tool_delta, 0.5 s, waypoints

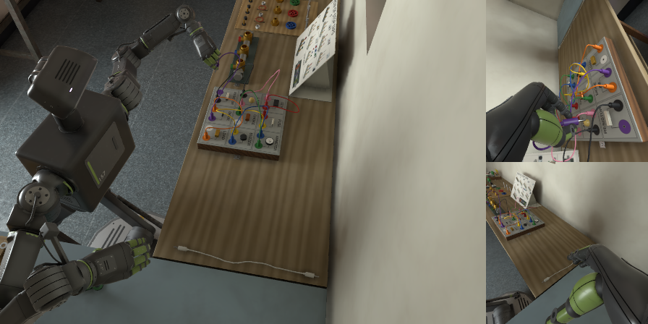R -272 868 364, -17 87 47, 94 -1 35, 96, tips 15 -12 123, 21 106 124, 4 106 125, -13 107 122, -28 104 102. L -87 1049 1238, 53 85 4, -21 8 97, 2, tips 15 -35 124, 16 -58 125, 7 -45 64, -10 -42 57, -22 -41 52. Base. Camera 1247, 2 81 59, 100 -2 0

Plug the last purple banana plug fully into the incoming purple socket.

R500500500500500500500t500500500i500500500 L538518574521482526498t501493498i501507498m500500501r500500500l500500500 B500500500
